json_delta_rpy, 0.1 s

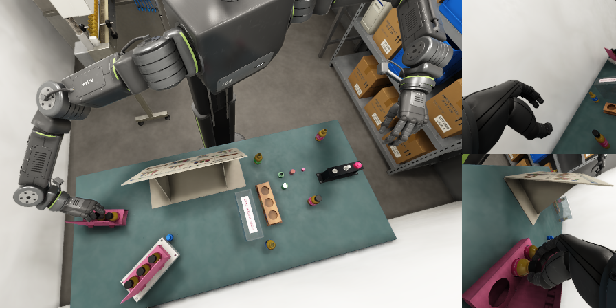R 137 -648 80, 36 -20 -91, 48 87 0, 18, tips 13 23 104, 20 54 106, 6 53 104, -8 35 49, -18 34 45. L 493 187 367, 25 -37 -89, -61 66 -44, 37, tips 13 -15 104, 20 -64 105, 5 -65 105, -8 -33 55, -18 -33 50. Base. Camera 476 -282 853, -32 20 -93, 56 83 -1

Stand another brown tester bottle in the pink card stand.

{"right": {"grip": 0.25, "thumb": {"thumb_x": -0.2, "thumb_y": -1.2, "thumb_z": 0.0}, "index": {"index_x": -0.1, "index_y": 1.6, "index_z": 0.0}, "middle": {"middle_x": 0.0, "middle_y": 1.5, "middle_z": 0.1}}, "left": {"grip": 0.47}}
